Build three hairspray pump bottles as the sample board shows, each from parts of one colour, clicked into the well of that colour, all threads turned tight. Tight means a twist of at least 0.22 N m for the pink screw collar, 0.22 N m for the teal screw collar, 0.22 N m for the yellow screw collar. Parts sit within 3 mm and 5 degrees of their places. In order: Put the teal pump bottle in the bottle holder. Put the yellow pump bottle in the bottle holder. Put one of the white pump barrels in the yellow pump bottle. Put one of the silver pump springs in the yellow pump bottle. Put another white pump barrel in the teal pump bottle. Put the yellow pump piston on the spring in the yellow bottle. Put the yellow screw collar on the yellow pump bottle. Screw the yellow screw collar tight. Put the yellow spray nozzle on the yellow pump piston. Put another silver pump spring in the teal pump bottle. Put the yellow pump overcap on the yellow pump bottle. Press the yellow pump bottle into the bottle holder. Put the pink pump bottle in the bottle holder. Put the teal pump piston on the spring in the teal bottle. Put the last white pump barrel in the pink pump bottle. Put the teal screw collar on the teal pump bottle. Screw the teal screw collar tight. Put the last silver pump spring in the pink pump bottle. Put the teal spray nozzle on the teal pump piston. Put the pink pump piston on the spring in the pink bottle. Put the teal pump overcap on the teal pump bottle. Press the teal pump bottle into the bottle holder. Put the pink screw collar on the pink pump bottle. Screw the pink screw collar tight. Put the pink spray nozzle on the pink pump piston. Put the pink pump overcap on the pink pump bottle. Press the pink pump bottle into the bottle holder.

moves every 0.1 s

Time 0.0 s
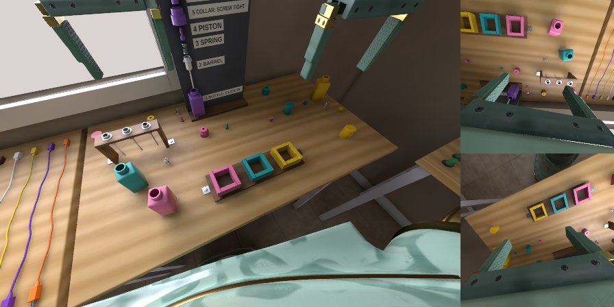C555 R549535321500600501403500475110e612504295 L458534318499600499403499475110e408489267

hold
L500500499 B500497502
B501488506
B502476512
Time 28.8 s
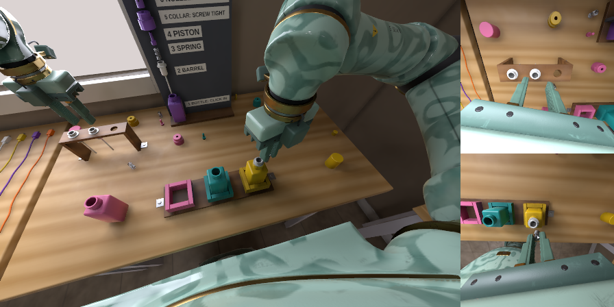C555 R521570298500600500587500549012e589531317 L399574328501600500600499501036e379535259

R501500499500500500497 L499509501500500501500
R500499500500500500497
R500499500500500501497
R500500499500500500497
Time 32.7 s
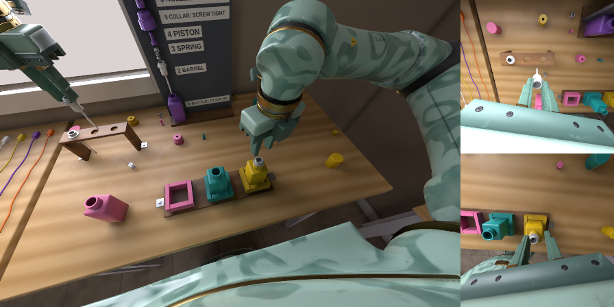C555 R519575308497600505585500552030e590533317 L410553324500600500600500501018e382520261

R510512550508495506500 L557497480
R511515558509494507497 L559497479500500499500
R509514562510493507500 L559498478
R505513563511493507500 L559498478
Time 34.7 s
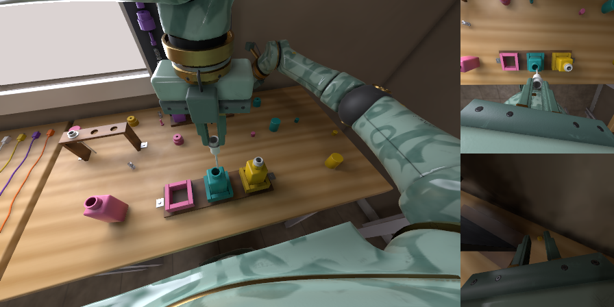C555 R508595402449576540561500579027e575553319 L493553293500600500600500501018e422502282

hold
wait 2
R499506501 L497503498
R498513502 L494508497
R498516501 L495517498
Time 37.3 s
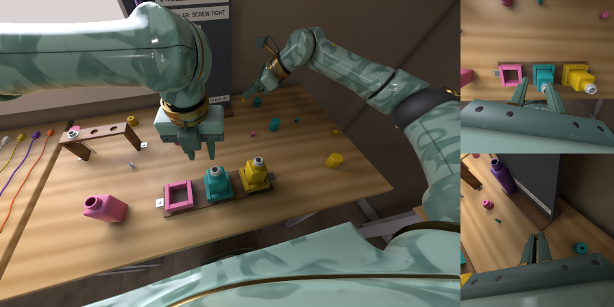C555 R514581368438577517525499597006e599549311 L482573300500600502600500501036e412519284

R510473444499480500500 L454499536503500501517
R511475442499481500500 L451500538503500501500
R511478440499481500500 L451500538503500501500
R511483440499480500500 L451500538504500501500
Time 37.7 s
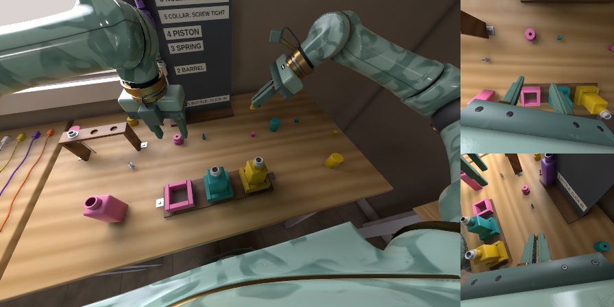C555 R518571343436577499498499600006e610545304 L461573317500600506600500501053e399524278

R512488439499480500500 L451500539504500500500
R513492438499481500500 L451501539503500500500
R513496438499481500500 L452502538503500501500
R512499442499482500500 L452504538504500501500
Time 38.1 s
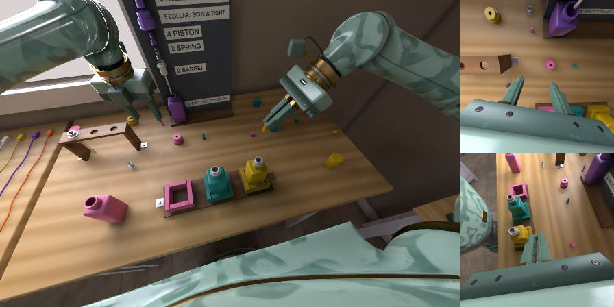C555 R524568317439577482471499596006e619542295 L440574334500599510600500501053e393530274

R510500449499484500500 L451508539504500501500
R507503465499489500500 L453513538504500501500
R504506480499494501500 L454517537504500501500
R502505492 L455522536504500500500
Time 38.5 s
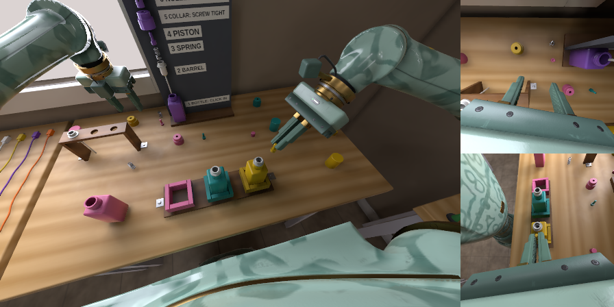C555 R527570304441576473458500591006e624541289 L419580350500599515600500500053e394537275

R501501498500499500500 L458525534504500500500
L463526530504500501500
L471525524
R500500499 L484524514503500501500
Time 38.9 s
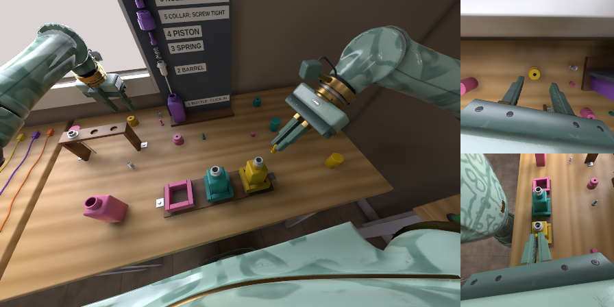C555 R527570304442577473458500591006e624541289 L404591362500598518600499500053e400542279

L495523506
L500514502
hold
hold
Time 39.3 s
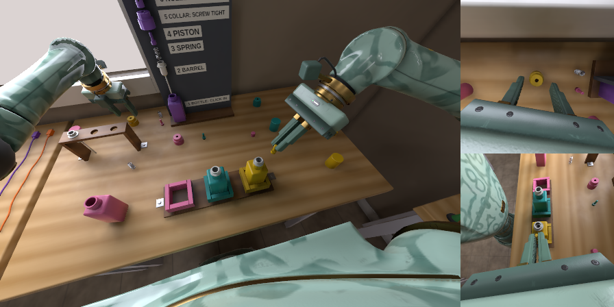C555 R527570304442577473458500591006e624541289 L404596363500598520600500500053e402545279

hold
hold
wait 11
R491501496 L499504501
R483502493 L499510501
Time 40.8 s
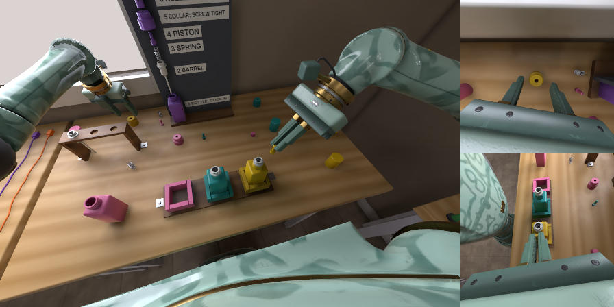C555 R525570303442577473458500591006e623542290 L404597363500598520600500500053e402546280

R482503494 L500515501
R486502495 L500517500
R491502496 L500516500
R495503497 L500512499
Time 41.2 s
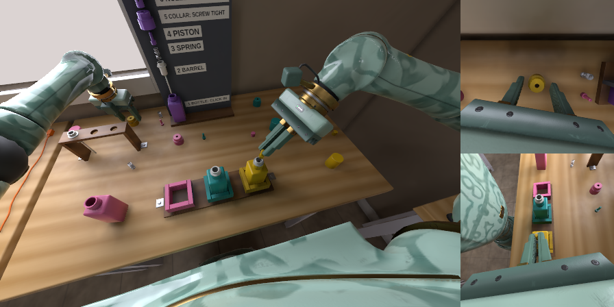C555 R519571301442577473458500591006e619544295 L404604364500598520600500500053e404549280

R498504498 L500508499
R500505499 L500504500500500500460
R500506500 L500501500500499500460
R500506500 L500500499500500500465
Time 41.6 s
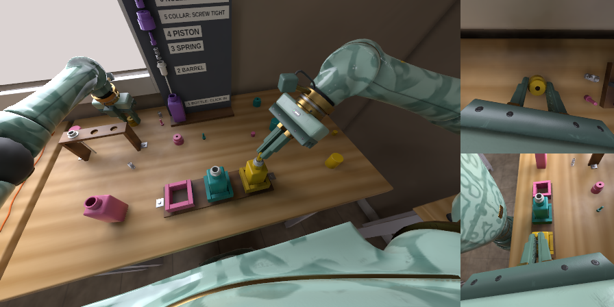C555 R518574301442577473458500591006e619545295 L403606364500598520600500501035e404550280

R500505499 L500500499500500500500
R500503499500500500518
hold
R500501500 L501498500
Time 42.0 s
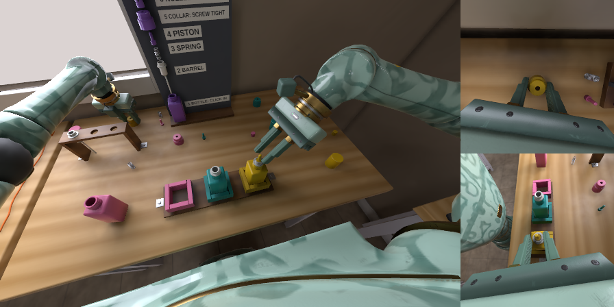C555 R518575301442576473458500591024e619545295 L403606363500598520600500501035e404550280

L502487498
L505473495500501500500
L514463485500502500500e479485489
R500498499 L525459476500503500500
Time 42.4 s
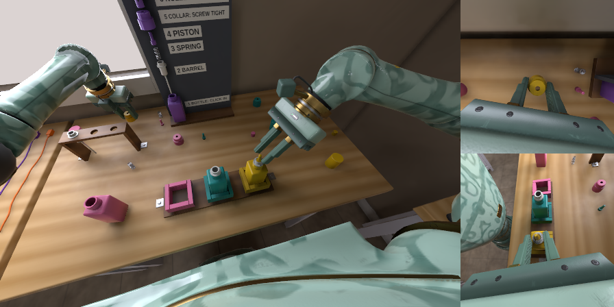C555 R518576301442576473458500591024e619546295 L407596361500598520600500500035e399546277

R501490499 L530457470500503499500
R503482501500501499500 L532456468499504499500
R512486508501507497500 L533456467499504499500
R524495516502515495500 L535457467499504500500
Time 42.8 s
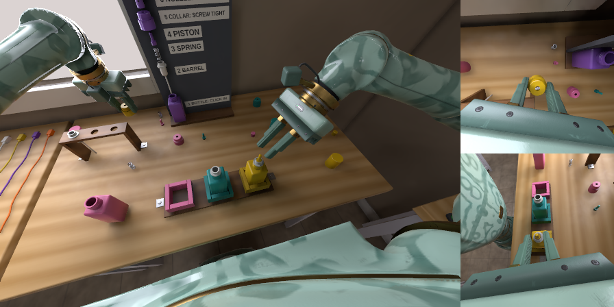C555 R521571303442578476462500592024e620543294 L420578347501598521600500494035e390539271

R538500525502524492500 L539462466499504500500
R547502532502530489500 L542467465499503499500
R551504534501533487500 L546474465499503499500
R553507534500534487509 L549482466499504499500
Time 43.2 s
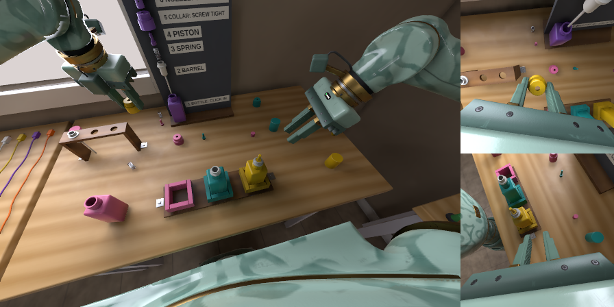C555 R540572316449586501503501600024e630536280 L438564332502598521599501489035e388529270

R555510534498535487500 L553489466499504499500
R555514533496535487500 L555494466499504500500
R553517531495534488500 L555497468499504500500
R553520530493534488500 L556499469499504499500
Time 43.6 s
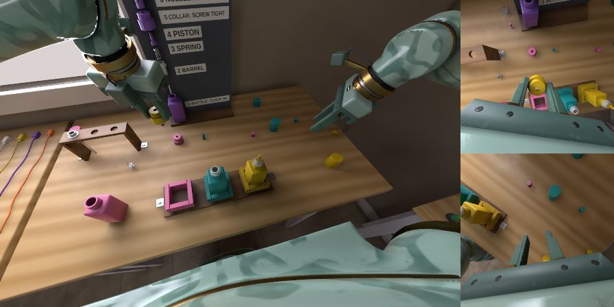C555 R563577330471594517552501585033e633534273 L460561318502598520599501484035e396521275

R553522529492535489500 L558500470499504499500
R552522528491535491500 L558500472500504499500
R551522527490534492500 L559500474500504499500
R549522526489533493500 L560500476499504499500
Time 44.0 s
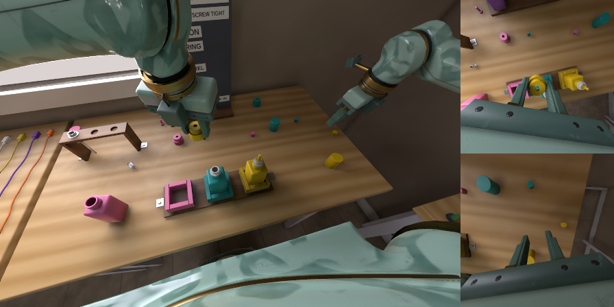C555 R586587343492599512588501548033e631536276 L485561306504598520598501478035e412515283

R541522522490530495500 L560500479499504499500
R532522517491525497500 L560500481500503499500
R518522509494515498500e494505511 L554501483500503499500
R506522503498508498500 L545503485500503499500
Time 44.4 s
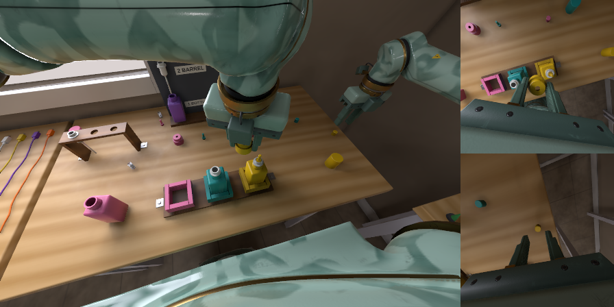C555 R600597350499600500599501514033e628540282 L510562298504598519596501473035e435511288

R500514500 L528509491
L513515496501501499500
R499500500500500500500 L504512499500501499500
hold
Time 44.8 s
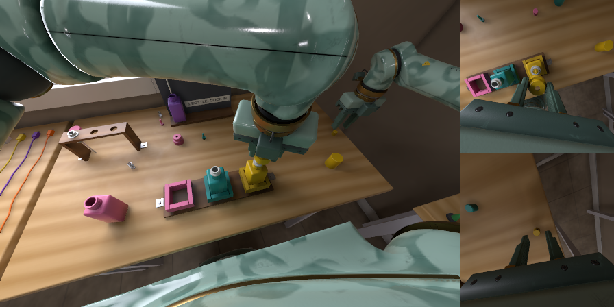C555 R600600350500600500599500511033e628540283 L518567295506598519596500471035e442514289

hold
R500499499
hold
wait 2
L500501506
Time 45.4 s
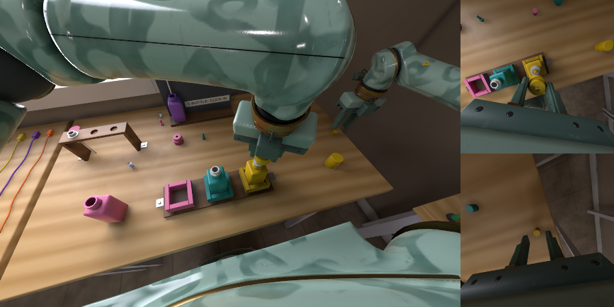C555 R600600350500600500599500511033e628540283 L518567295506598519596500471035e442514289

L500503513
L499504512
L499505507
L500509502
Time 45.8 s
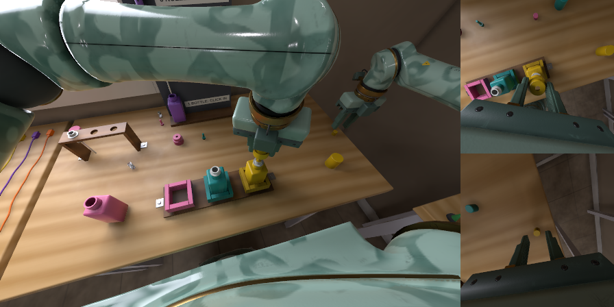C555 R600600350500600500599500511033e628540283 L518569300506598519596500471035e442516290

L501514500
L500518499
L500518500
L500515500
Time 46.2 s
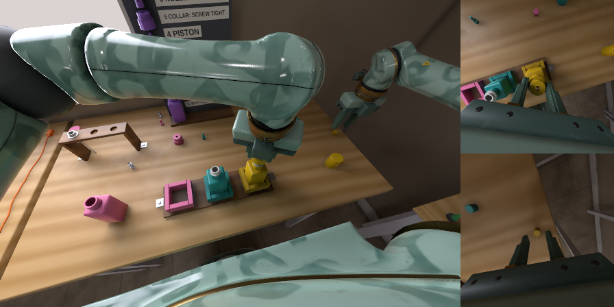C555 R600600350500600500599500511033e628540283 L518576300506598519596500471035e442521291

L500511499
L500507499
L500505499
hold
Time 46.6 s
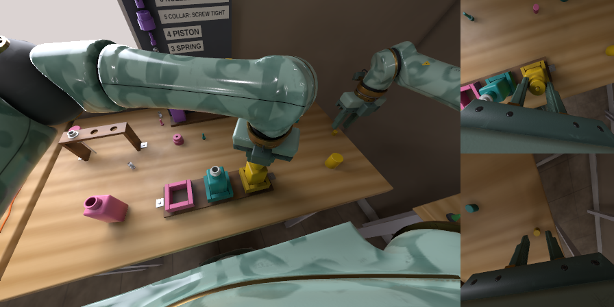C555 R600600350500600500599500511033e628540283 L518580300506598519596500471035e442524291

L499500500500500500512
L499499500
hold
hold
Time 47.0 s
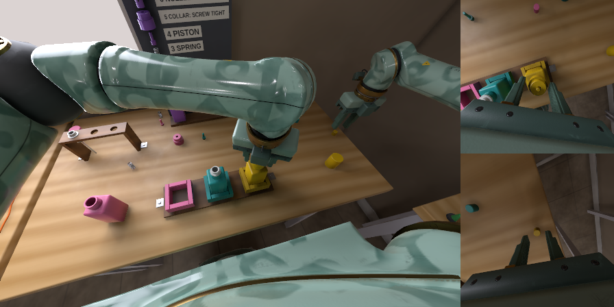C555 R600600350500600500599500511033e628540283 L518580300506598519596500471047e442524291

L500500499500498500500
L500500499500486500500
L500500499499474500500
L500499499498469500500
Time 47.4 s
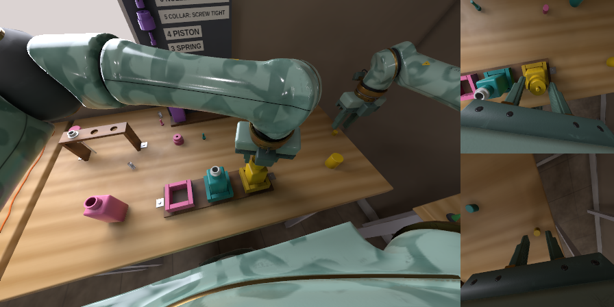C555 R600600350500600500599500511033e628540283 L518580300502598519600500491047e445520291

L500499499498468500500
L500500500498468500500
L500500500498469500500
L500499499499469499500
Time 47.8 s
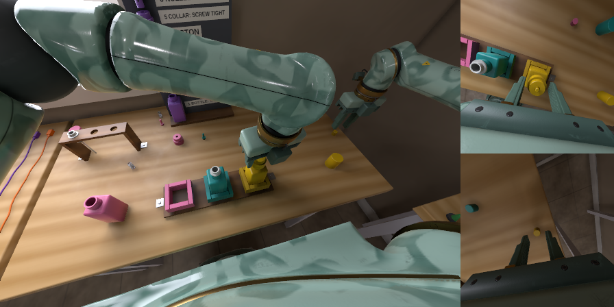C555 R600600350500600500599500511033e628540283 L518580300493599515592500539047e450513289

L500499499499469499500
L500500499498468499500
L500500499498468499500
L500500500499469499500
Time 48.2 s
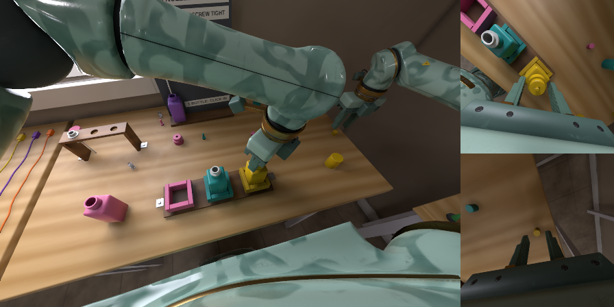C555 R600600350500600500599500511033e628540283 L518580300489599509563500577047e454507286

L500499500499469499500
L500499499499469498500
L499500499500468498500e501500500
L499500499500468499500e498506503
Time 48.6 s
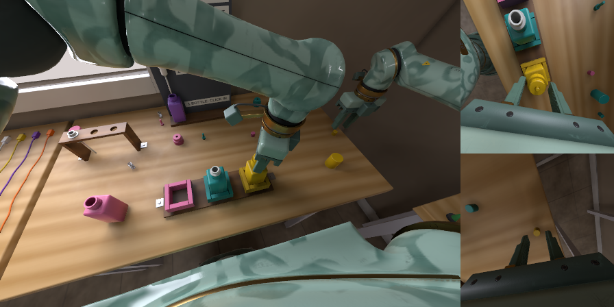C555 R600600350500600500599500511033e628540283 L518580300488599503520500598047e456505285

L500499500499468499500e496507503
L500499500499468498500e496508504
L500501499500469498500
L499500500501469499500e495501501
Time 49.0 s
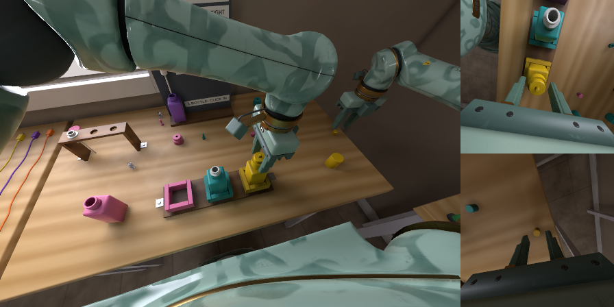C555 R600600350500600500599500511033e628540282 L518580300490599497472500596047e455507286

L499500499500468499500
L500499499500468498500e496500501
L500499500501468499500e494501501
L500500499501469499500
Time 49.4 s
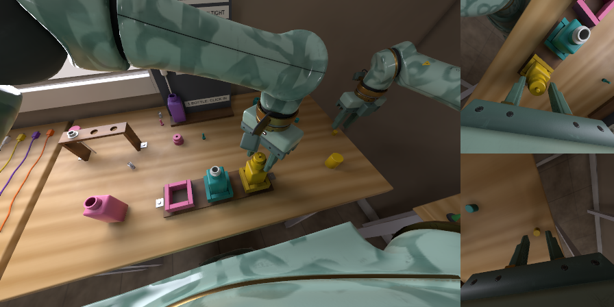C555 R600600350500600500599500511033e628540283 L518580300494600495430500571047e453507286

L500500499501469499500e496498500
L500499499501468499500
L500500499501468499500e494499500
L500500500501468499500
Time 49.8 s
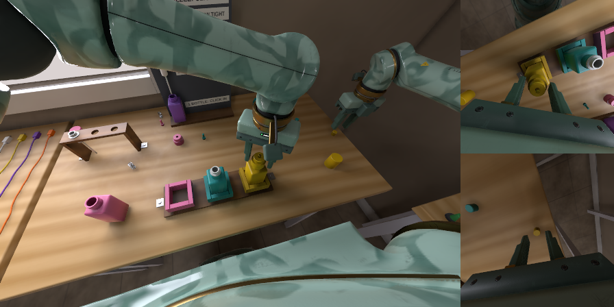C555 R600600350500600500599500511033e628540283 L518581300498600495405500531047e451506287

L500499500501469499500e498492497
L500499499501469500500e499494498
L500500499501468500500e498497499
L500500500501468500500
